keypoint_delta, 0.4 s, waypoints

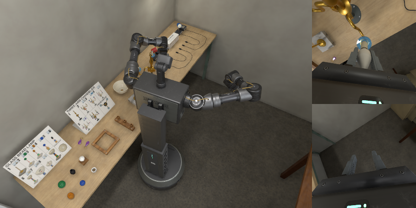R 639 1424 1210, 51 77 39, 60 1 -80, 46. L 18 1447 1542, -2 100 2, 98 1 20, 34. Base. Camera 1752, -3 80 59, 100 4 0

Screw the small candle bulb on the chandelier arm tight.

R500500500 L500500499496501482504500519 B500500500
